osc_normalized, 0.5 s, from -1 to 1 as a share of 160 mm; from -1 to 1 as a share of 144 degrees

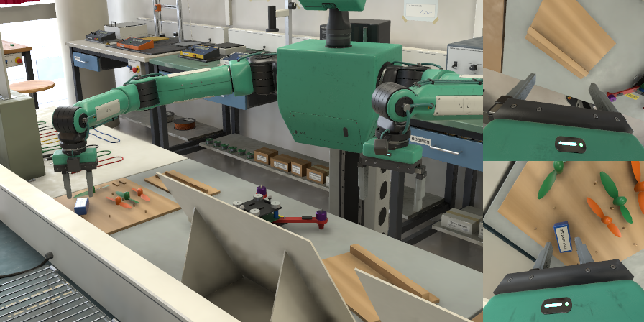R 705 -451 60, 0 0 -100, -68 74 0, 46. L 564 383 171, 0 0 -100, -3 -100 0, 110. Base. Camera 1688 825 680, -76 -56 -33, -58 81 -4

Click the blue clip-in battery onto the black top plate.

[-0.001, 0.000, -0.130, 0.000, 0.000, 0.000, 0.16, 0.000, 0.000, 0.000, 0.000, 0.000, 0.000, -1.00, 0.000, 0.000, 0.000]
